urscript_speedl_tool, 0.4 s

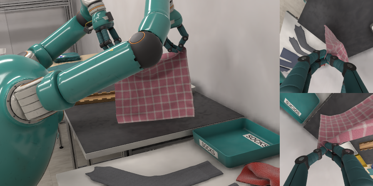R 111 225 1206, 23 92 33, -95 13 30, 0, tips 0 -9 145, 12 4 147, -12 3 147. L -101 220 1189, 33 91 -24, 49 5 87, 0, tips 0 6 146, 12 -7 148, -12 -3 146. Base. Camera 498, -2 30 95, 100 8 0

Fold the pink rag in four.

speedl(in_tool([-0.009, 0.029, -0.040, 0.01, -0.04, -0.14]), a=5) # right
rq_move(255) # right
set_thumb([0.000, 0.000, 0.000]) # right
set_index([0.000, 0.000, 0.000]) # right
set_middle([0.000, 0.000, 0.000]) # right
speedl(in_tool([-0.042, -0.110, -0.010, 0.04, -0.01, 0.00]), a=5) # left
rq_move(255) # left
set_thumb([0.000, 0.000, 0.000]) # left
set_index([0.000, 0.000, 0.000]) # left
set_middle([0.000, 0.000, 0.000]) # left
set_base([0.000, 0.000, 0.000])
